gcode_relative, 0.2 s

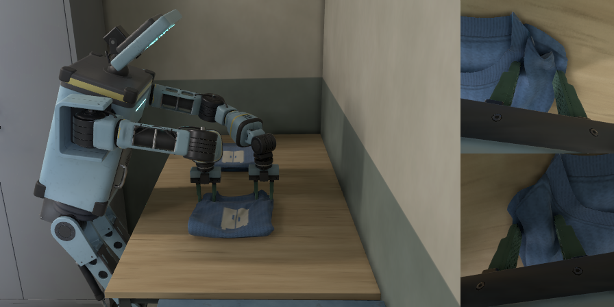R 358 37 24, 0 -1 -100, 100 -2 0, 44. L 573 50 26, 0 -1 -100, 100 -1 0, 44. Base. Camera 532 -1680 831, -4 94 -34, 100 4 -3

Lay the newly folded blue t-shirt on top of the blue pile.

T1 G91 G1 X-0.2 Y0.0 Z-1.7 A0.0 B-1.6 C0.1 S43.8
T2 G91 G1 X0.1 Y-0.1 Z-3.8 A-0.1 B1.6 C0.0 S43.8
